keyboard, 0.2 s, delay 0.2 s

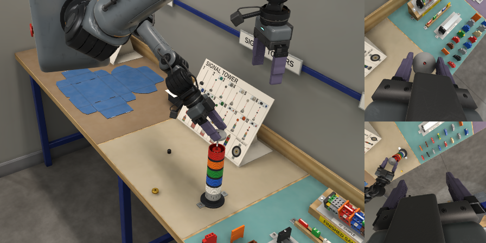R 221 515 1017, 0 100 0, 27 0 -96, 94. L 143 857 1239, 64 73 -24, -35 0 -94, 55. Base. Camera 1160, 2 55 83, 100 -3 0

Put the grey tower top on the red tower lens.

L> f10 x6
